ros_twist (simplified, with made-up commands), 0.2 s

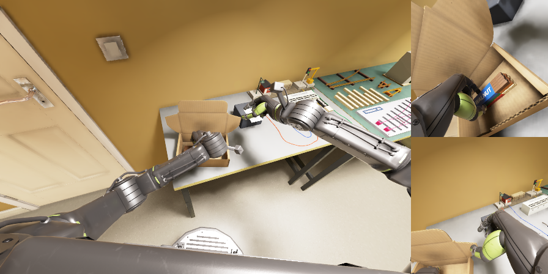R 551 -112 203, 19 68 -70, 97 -26 0, 21, tips 15 22 124, 15 72 126, 7 43 74, -10 40 66, -21 39 59. L 470 64 44, -2 35 -94, -100 -10 -1, 12, tips 14 -31 124, 15 -73 125, 6 -45 65, -10 -43 57, -21 -41 52. Base. Head 5 52. Camera 98 5 619, 61 5 -79, 8 -100 0

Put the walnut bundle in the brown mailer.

right_twist: {linear: {x: 0.000, y: 0.000, z: 0.000}, angular: {x: 0.00, y: 0.00, z: 0.00}}
right_gripper: {position: 0.021}
right_thumb: {thumb_x: 0.000, thumb_y: 0.000, thumb_z: 0.000}
right_index: {index_x: 0.000, index_y: 0.000, index_z: 0.000}
right_middle: {middle_x: 0.000, middle_y: 0.000, middle_z: 0.000}
right_ring: {ring_x: 0.000, ring_y: 0.000, ring_z: 0.000}
right_little: {little_x: 0.000, little_y: 0.000, little_z: 0.000}
left_twist: {linear: {x: 0.000, y: 0.000, z: 0.000}, angular: {x: 0.00, y: 0.00, z: 0.00}}
left_gripper: {position: 0.000}
left_thumb: {thumb_x: -0.002, thumb_y: 0.014, thumb_z: 0.002}
left_index: {index_x: -0.003, index_y: -0.012, index_z: 0.005}
left_middle: {middle_x: 0.000, middle_y: 0.000, middle_z: 0.000}
left_ring: {ring_x: 0.000, ring_y: 0.000, ring_z: 0.000}
left_little: {little_x: 0.000, little_y: 0.000, little_z: 0.000}
cmd_vel: {linear: {x: 0.000, y: 0.000}, angular: {z: 0.00}}
head: {pan: 0.00, tilt: 0.00}
